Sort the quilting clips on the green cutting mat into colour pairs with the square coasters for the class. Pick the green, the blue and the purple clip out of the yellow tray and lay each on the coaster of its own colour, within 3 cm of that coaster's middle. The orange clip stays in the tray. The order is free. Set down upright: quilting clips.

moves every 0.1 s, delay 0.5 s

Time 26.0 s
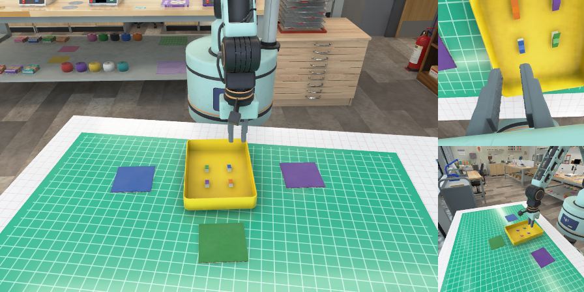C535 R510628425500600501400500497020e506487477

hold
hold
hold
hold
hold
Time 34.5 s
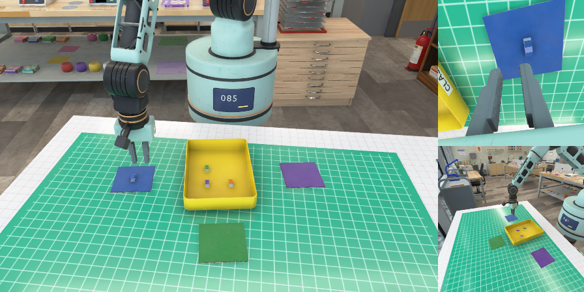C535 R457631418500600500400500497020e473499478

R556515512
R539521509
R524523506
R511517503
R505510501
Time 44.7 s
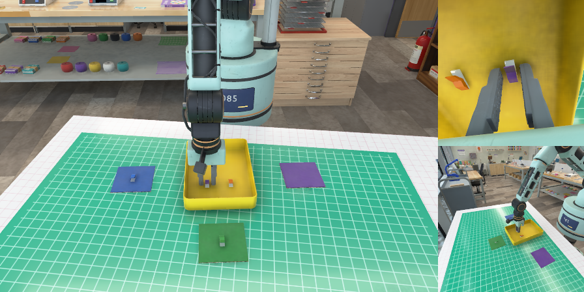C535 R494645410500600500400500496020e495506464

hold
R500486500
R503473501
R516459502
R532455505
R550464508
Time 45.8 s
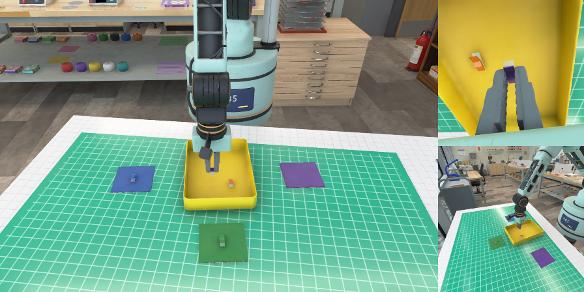C535 R501632411500600500400500496009e499497470

R575502513
R574505512
R568513512
R559521510
R542526507
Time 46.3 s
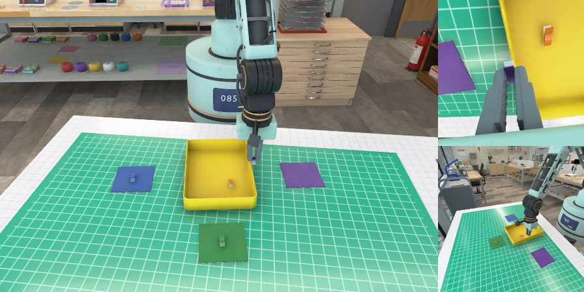C535 R528630416500600500400500496009e516494471

R526526504
R512519502
hold
hold
hold
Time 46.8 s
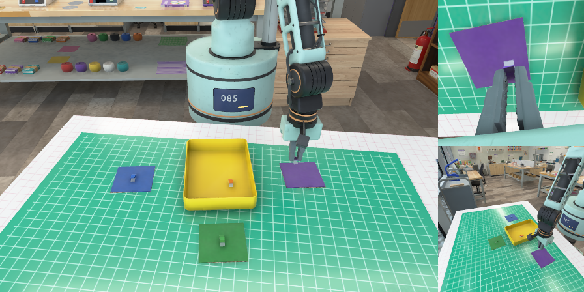C535 R553635419500600500400500496009e532497471

hold
R500505501
R500510501
R500513500
R500513500
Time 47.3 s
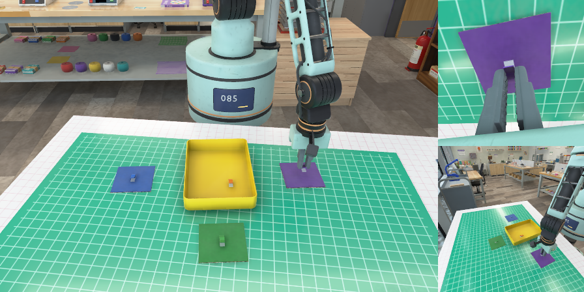C535 R556640420500600500400500496009e535501469

R500510500
R500507500
R500505500
R500503500500500500511
hold
hold
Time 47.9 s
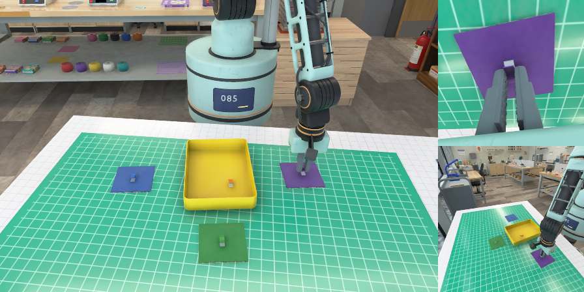C535 R556644420500600500400500496009e536504467

hold
hold
hold
R500487501
R500473501500500500540
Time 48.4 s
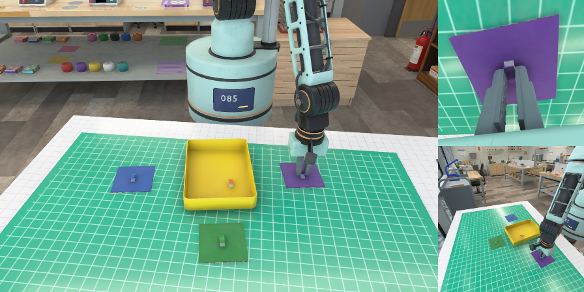C535 R556645420500600500400500496020e536505466

R500453504500500500540
R499440508500500500540
R499434514500500500540e485454535
R499435518500500500537
R499444520
R499456518
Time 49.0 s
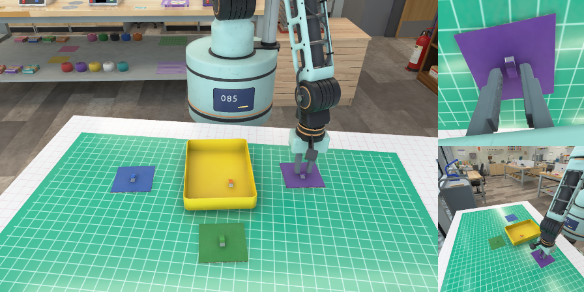C535 R556639420500600500400500496022e535500469

R499471512
hold
hold
hold
hold
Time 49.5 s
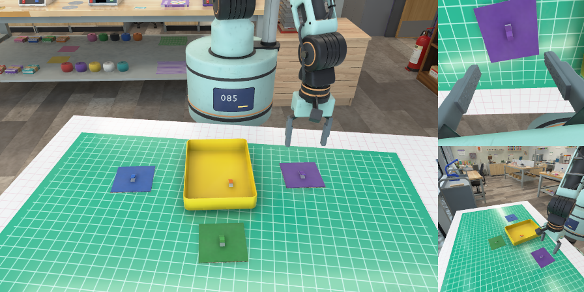C535 R556617426500600500400500496080e530484482

hold
hold
hold
hold
hold
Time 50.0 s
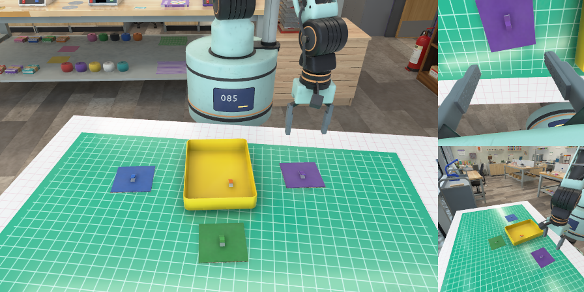C535 R555613427500600500400500496080e529482485

hold
hold
hold
hold
hold
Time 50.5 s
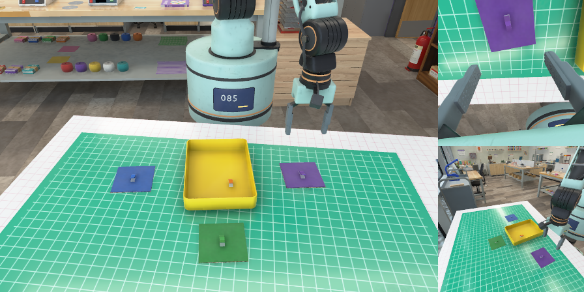C535 R555613427500600500400500496080e529482485

done
